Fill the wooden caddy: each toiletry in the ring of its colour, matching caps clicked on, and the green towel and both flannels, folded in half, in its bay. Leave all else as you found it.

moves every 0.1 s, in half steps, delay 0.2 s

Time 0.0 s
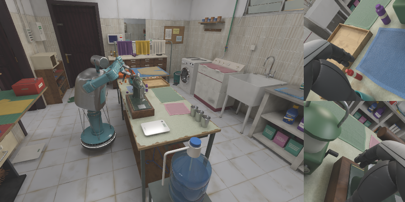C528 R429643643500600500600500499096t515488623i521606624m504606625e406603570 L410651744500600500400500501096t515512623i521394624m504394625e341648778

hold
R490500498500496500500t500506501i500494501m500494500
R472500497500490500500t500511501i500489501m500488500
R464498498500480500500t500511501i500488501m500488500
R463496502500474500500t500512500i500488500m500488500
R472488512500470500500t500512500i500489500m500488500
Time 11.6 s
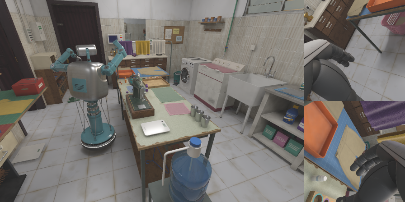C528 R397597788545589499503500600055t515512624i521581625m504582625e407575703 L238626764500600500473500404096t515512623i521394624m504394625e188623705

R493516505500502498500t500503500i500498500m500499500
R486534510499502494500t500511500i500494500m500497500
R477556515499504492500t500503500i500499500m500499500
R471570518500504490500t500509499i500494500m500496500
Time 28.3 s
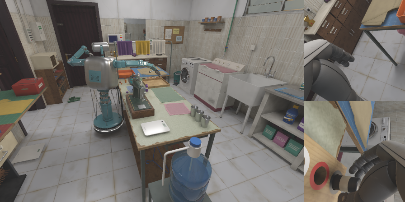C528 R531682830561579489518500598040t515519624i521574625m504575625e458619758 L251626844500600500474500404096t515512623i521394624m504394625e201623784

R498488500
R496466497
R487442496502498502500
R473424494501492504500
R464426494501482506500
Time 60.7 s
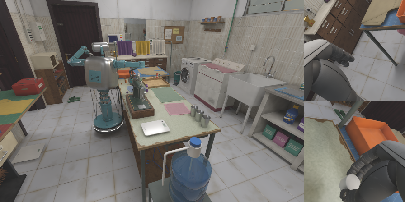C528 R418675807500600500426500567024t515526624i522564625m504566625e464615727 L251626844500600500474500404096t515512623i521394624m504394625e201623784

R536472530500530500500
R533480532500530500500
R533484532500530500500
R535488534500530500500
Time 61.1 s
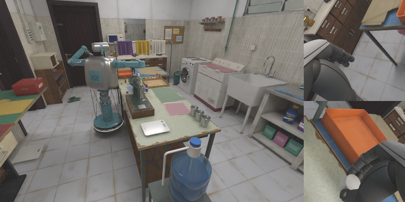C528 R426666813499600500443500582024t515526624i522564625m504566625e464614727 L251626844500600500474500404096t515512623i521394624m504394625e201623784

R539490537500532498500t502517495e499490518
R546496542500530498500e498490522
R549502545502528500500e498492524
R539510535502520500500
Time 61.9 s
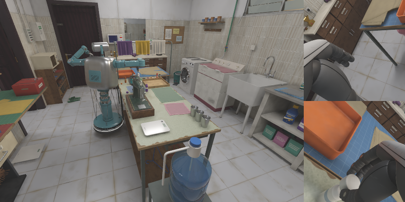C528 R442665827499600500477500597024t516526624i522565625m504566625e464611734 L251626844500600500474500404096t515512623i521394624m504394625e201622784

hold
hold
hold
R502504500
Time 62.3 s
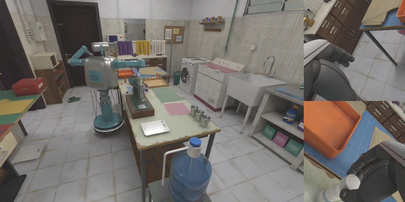C528 R443665828499600500477500597024t516526624i522565625m504566625e464612734 L251626844500600500474500404096t515512623i521394624m504394625e201622784

R504510501502500502500
R502512500
R500512500
R500510502
R500510500
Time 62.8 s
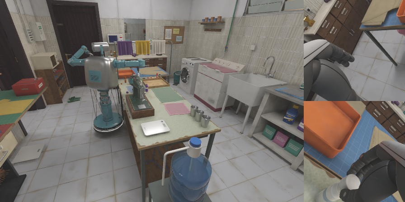C528 R443667828498600501478499597024t516526624i522565625m504566625e464612734 L251626844500600500474500404096t515512623i521394624m504394625e201622784

R500510500
R500512500
R500510500
R500510500
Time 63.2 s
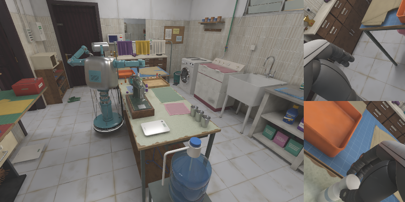C528 R443669828498600501478499597024t516526624i522565625m504566625e464613734 L251626844500600500474500404096t515512623i521394624m504394625e201622784

R500510500
R500510500
R500510500t503517496
R500512500
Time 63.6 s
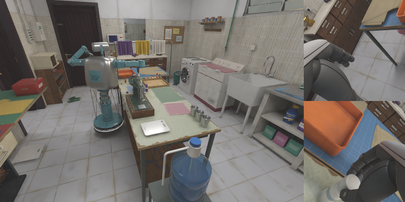C528 R443671828498600501477499597024t516526624i522565625m504566625e464613734 L251626844500600500474500404096t515512623i521394624m504394625e201622784

R500512500
R500512500
R500500500
hold
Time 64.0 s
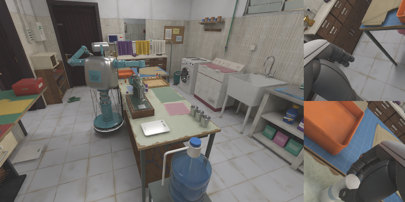C528 R443673828498600501477498597024t517526624i522564625m504565625e464614735 L251626844500600500474500404096t515512623i521394624m504394625e201622784

hold
hold
hold
hold
Rt500517495i499489496
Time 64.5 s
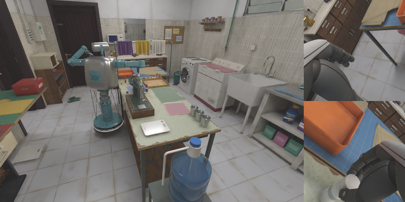C528 R443673828498600501477499597024t517526624i522564625m504565625e464614735 L251626844500600500474500404096t515512623i521394624m504394625e201622784

R500502498
R500504500
R500506500
R500508500
R502510500
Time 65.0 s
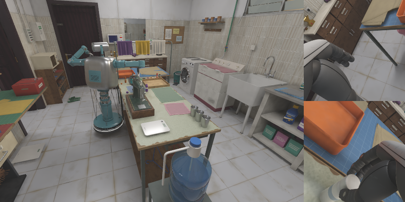C528 R443673828498600501478498597024t516526624i521564625m504565625e464614735 L251626844500600500474500404096t515512623i521394624m504394625e201622784

R502512498
R500512498
R500514498
R502516498
R502516498
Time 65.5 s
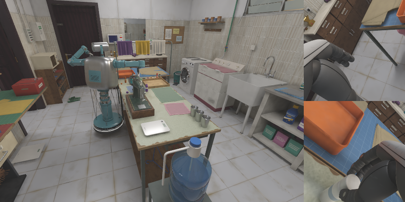C528 R443673828498600502478498597024t516526624i521564625m504565625e464614735 L251626844500600500474500404096t515512623i521394624m504394625e201622784

R500518498
R500520498
hold
R502502502500500500500
R502502500
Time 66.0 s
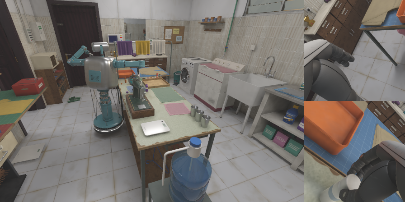C528 R443674828498600502478498597024t516525624i521564625m504565625e464614735 L251626844500600500474500404096t515512623i521394624m504394625e201622784

hold
hold
hold
hold
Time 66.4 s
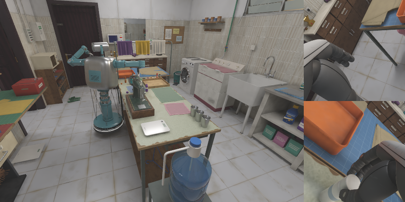C528 R443673828498600502478497597024t516525624i521564625m504565625e464614735 L251626844500600500474500404096t515512623i521394624m504394625e201622784

R500500498498500500500
R500484498
R502462500
R510434504t500512497i499494498m500496498
R521422507
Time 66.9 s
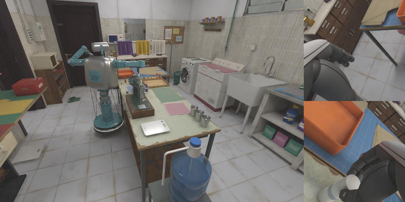C528 R443671828499600501478498597024t516525624i521564625m504565625e464614734 L251626844500600500474500404096t515512623i521394624m504394625e201622784

R548436506500504502500
R573462500500508502500
R588480492500512500500
R592490485500518500500t500514497i500491498m500495499
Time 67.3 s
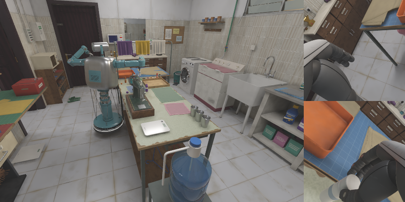C528 R450657829498600501480498598025t516525624i521565625m504566625e464611734 L251626844500600500474500404096t515512623i521394624m504394625e201622784

R592496483500522500500t500516496i500490497m500494498
R594498483500522498500t501518496i500489497
R594498485500522498500e501492494
R593500487500522500500
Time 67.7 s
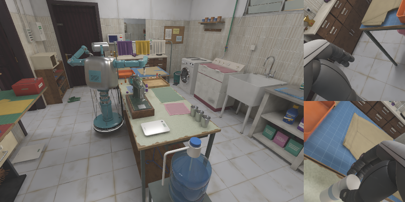C528 R470655826498600502493498600024t515526624i521564625m504566625e464612731 L251626844500600500474500404096t515512623i521394624m504394625e201622784

R595500491500520500500
R594508493498518498500
R592516497498516498500
R585522498500514498500
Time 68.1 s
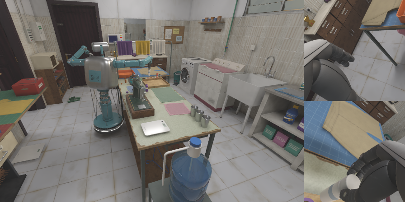C528 R490655823498600502508498600024t515526624i522564625m504566625e464611732 L251626844500600500474500404096t515512623i521394624m504394625e201622784

R565522498500510498500
R542514501500508498500
R520506501
hold
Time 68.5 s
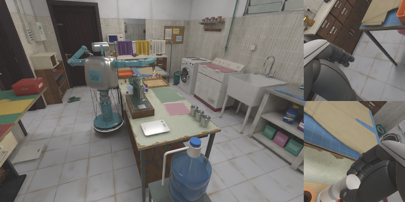C528 R507660822498600502518498598024t515526624i522564625m504566625e463612741 L251626844500600500474500404096t515512623i521394624m504394625e201622784

hold
hold
hold
R498504498500500498500
R496508497501500494500
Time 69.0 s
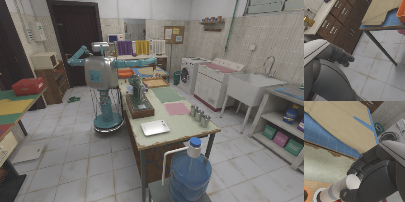C528 R508660822499600502518498598024t515526624i522564625m504566625e463612741 L251626844500600500474500404096t515512623i521394624m504394625e201622784

R496510497
R496510499
R498512500
R500512500
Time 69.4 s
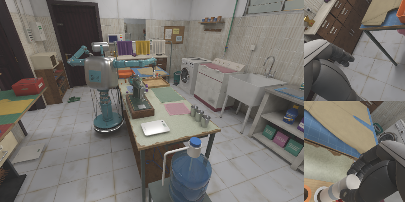C528 R508662822502600502518497598024t515526624i522564625m504566625e463613739 L251626844500600500474500404096t515512623i521394624m504394625e201622784

R500512500
R500510500
R500510500
R500512500
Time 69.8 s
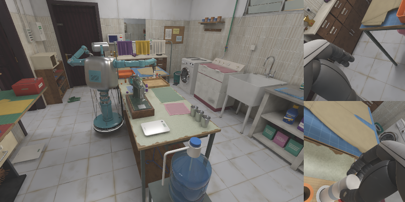C528 R507664822502600502518498598024t515526624i522564625m504566625e463614739 L251626844500600500474500404096t515512623i521394624m504394625e201622784

R500512500
R500512500
R500510500
R500510500
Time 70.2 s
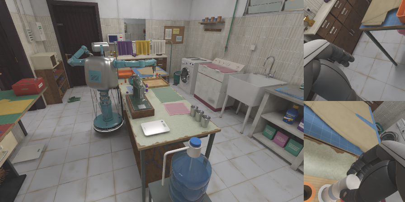C528 R507667822501600502518497598024t515526624i522564625m504566625e463615739 L251626844500600500474500404096t515512623i521394624m504394625e201622784

R500512500
R500512500
R500510500
R500510500
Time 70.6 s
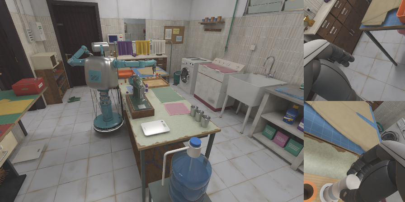C528 R507669822501600502518497598024t515526624i522564625m504566625e463615739 L251626844500600500474500404096t515512623i521394624m504394625e201622784

R500512500
R500512500
R500512500
R500500500
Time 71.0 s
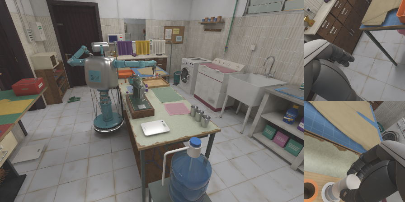C528 R508671822502600503518497598024t515526624i522564625m504566625e463616740 L251626844500600500474500404096t515512623i521394624m504394625e201622784

hold
hold
Rt503517495
hold
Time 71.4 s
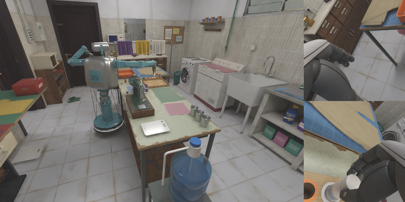C528 R508671822501600502518497598024t515526624i522564625m504566625e463616740 L251626844500600500474500404096t515512623i521394624m504394625e201622784

hold
hold
Rt501511497i499493498m500496499
Rt500503500i500498500m500499500
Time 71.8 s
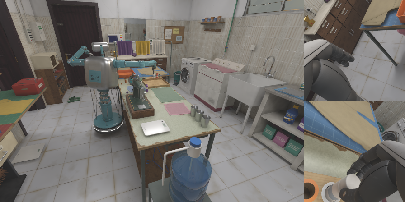C528 R508671822502600502518497598024t516526624i522565625m504566625e463616740 L251626844500600500474500404096t515512623i521394624m504394625e201622784

Rt500499500i500501500m500501500
Rt500499500i500501500m500502500
Rt500499500i500502500m500502500
Rt500498500i500502500m500503500
Rt500493500i500508500m500507500
Rt499493500i500509500m500508500
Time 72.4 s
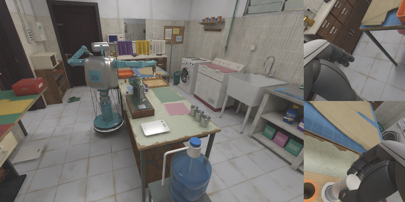C528 R508671822501600502518498598029t516524624i522567625m504568625e463616740 L251626844500600500474500404096t515512623i521394624m504394625e201622784

hold
hold
Ri499501500
hold
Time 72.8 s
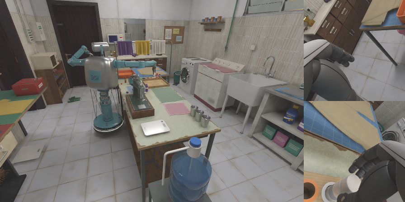C528 R508671822502600502518497598044t515517624i522576625m504576625e463616740 L251626844500600500474500404096t515512623i521394624m504394625e201622784

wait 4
R500494500
R498474500
R494454497500498500500
R481444493500490500500
R467446491500480500500
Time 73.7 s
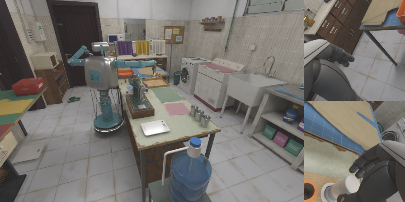C528 R507669822501600502518497598045t515517624i521576625m504577625e463616739 L251626844500600500474500404096t515512623i521394624m504394625e201622784

R457464489498470500500
R456482487498464502500
R456492487498462502500
R456494487498464502500
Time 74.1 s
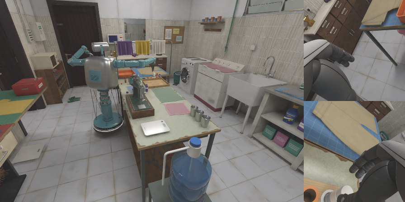C528 R501659820502600502505498600045t515517624i521576625m504577625e464613735 L251626844500600500474500404096t515512623i521394624m504394625e201622784

R456496487498464502500
R453496488498462502500
R452498486498462500500
R450500486498462500500
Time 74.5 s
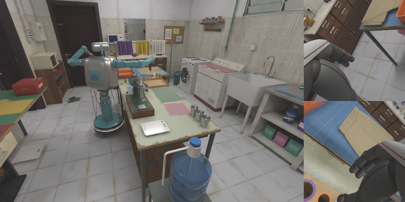C528 R490657817501600501474499597045t515517624i521576625m504577625e464613733 L251626844500600500474500404096t515512623i521394624m504394625e201622784

R448500483500464502500
R446500483500464502500
R444500481500462502500
R444500483500462500500
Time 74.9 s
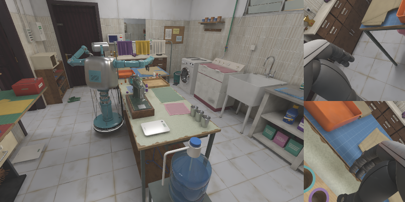C528 R481657814501600501451500587045t515517624i521576625m504577625e464613731 L251626844500600500474500404096t515512623i521394624m504394625e201622784

R444502483500464500500
R444502483498464502500e500494498
R444502481498462502500
R442500480500462502500
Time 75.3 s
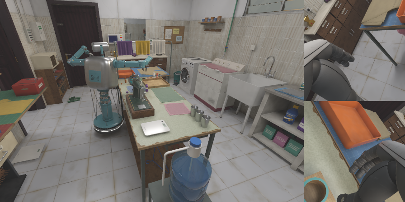C528 R468657811501600501429500570045t515517624i521576625m504577625e464614729 L251626844500600500474500404096t515512623i521394624m504394625e201622784

R442502480500464500500
R444502481500464500500
R443502479500462502500
R441502478500462502500
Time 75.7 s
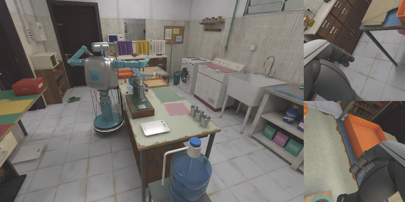C528 R456657807500600501412500548045t515517624i521576625m504577625e464613729 L251626844500600500474500404096t515512623i521394624m504394625e201622784

R441502476500464500500
R439502476500464500500
R437502474498462502500
R437504474498462502500
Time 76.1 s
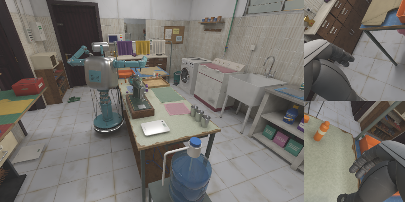C528 R443658802500600501402500522045t515517624i521576625m504577625e464614730 L251626844500600500474500404096t515512623i521394624m504394625e201622784

R439504474500464500500
R443502475500464500500
R446504473500462502500e499494516
R446506471500462502500
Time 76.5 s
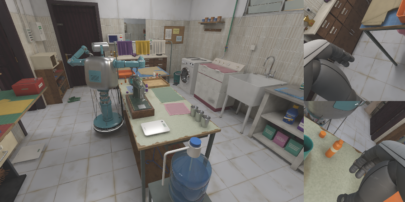C528 R430658796500600501400500494045t515517624i521576625m504577625e464614732 L251626844500600500474500404096t515512623i521394624m504394625e201622784

R446504471500464500500
R446504471498464500500
R446506469498464500500
R443510466500462502500
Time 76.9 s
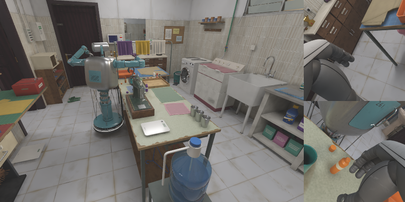C528 R418659790500600501406500467045t515517624i521576625m504577625e464613736 L251626844500600500474500404096t515512623i521394624m504394625e201623784

R436512459500462502500
R430516454500466500500
R425524447500470500500
R426534443500476502500
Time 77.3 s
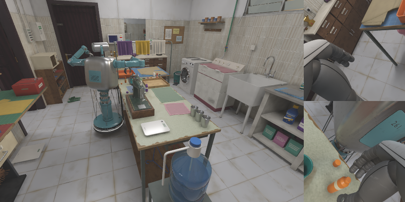C528 R405661783500600500419500442045t515517624i521576625m504577625e463614742 L251626844500600500474500404096t515512623i521394624m504394625e201623784

R434548443500482502500
R446564447498488502500
R458580457e489534520
R471582469500498500500
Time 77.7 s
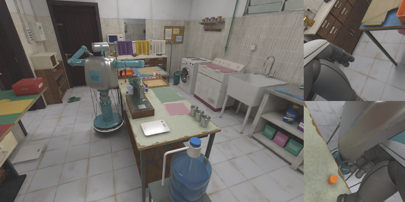C528 R388670770500600500432500427045t515517624i521576625m504577625e460619751 L251626844500600500474500404096t515512623i521394624m504394625e201623784

R483564479
R494540489
R498516498
R500504500
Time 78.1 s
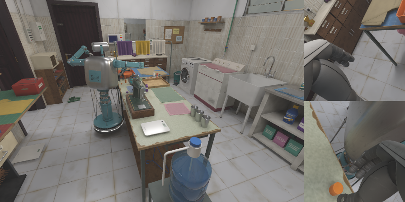C528 R383685764500600500433500426045t515517624i521576625m504577625e458625754 L251626844500600500474500404096t515512623i521394624m504394625e201622784

hold
hold
R502508498
R504520499
R504532499
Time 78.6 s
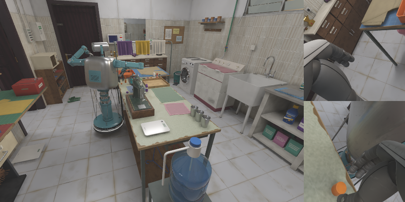C528 R383687764500600500433500426045t515517624i521576625m504577625e458626753 L251626844500600500474500404096t515512623i521394624m504394625e201622784

R502536498500502500500
R500530500
R500520500
hold
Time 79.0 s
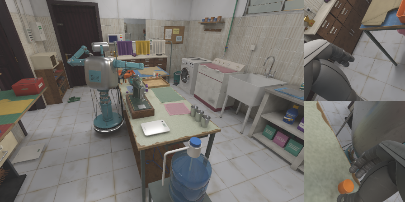C528 R383693763500600500433500426045t515517624i521576625m504577625e458629752 L251626844500600500474500404096t515512623i521394624m504394625e201622784

R500502500
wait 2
Rt500506500i500495500m500495500
hold
Ri500495500m500495500
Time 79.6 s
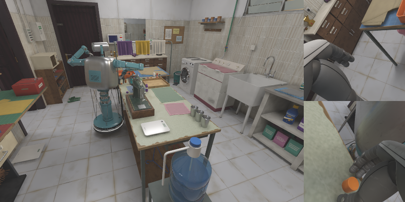C528 R383696763500600500432500426045t515517624i521576625m504576625e458630752 L251626844500600500474500404096t515512623i521394624m504394625e201622784

Rt500505500i500495500m500495500
Ri500495500m500495500
Rt500504500i500495500m500495500
Rt500505500i500495500m500495500
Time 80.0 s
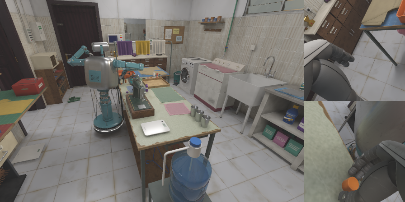C528 R383695763500600500432500426033t515523625i521570625m504571625e458630752 L251626844500600500474500404096t515512623i521394624m504394625e201622784

Rt500505500i500495500m500495500
Rt500505500i500495500m500495500
Rt500505500i500495500m500495500
Rt499500500m500499500
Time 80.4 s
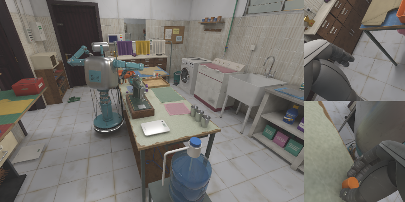C528 R383695763500600500432500426021t516528625i521564625m504564625e458630752 L251626844500600500474500404096t515512623i521394624m504394625e201622784

Rt500507498i500496499m501498499
Rt501514496i500493497m501496498
Rt502519494i500490496m501494497
Rt501512497i500494498m500495498
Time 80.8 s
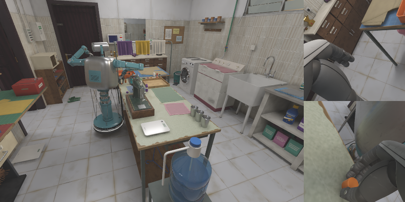C528 R383695763500600500432500426018t515528625i521561626m504562626e458630752 L251626844500600500474500404096t515512623i521394624m504394625e201622784

hold
hold
R500482500
R502462500
